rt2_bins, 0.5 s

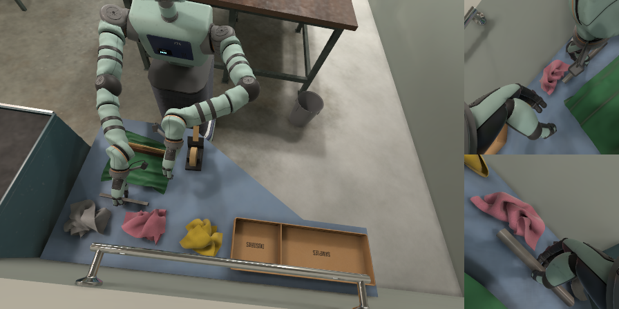R 800 -51 14, 15 -1 -99, 99 -8 15, 8, tips 13 32 103, 18 52 105, 3 53 105. L 686 115 105, 6 0 -100, -100 0 -6, 31, tips 12 -17 104, 18 -61 105, 3 -61 105. Base. Camera 961 297 875, -44 5 -90, -12 99 11

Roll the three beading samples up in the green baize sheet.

0 120 128 145 128 128 128 255 128 128 128 128 128 128 128 128 128 128 128 128 128 128 128 155 128 128 128 128 128 128 128 128 128 128 128 128
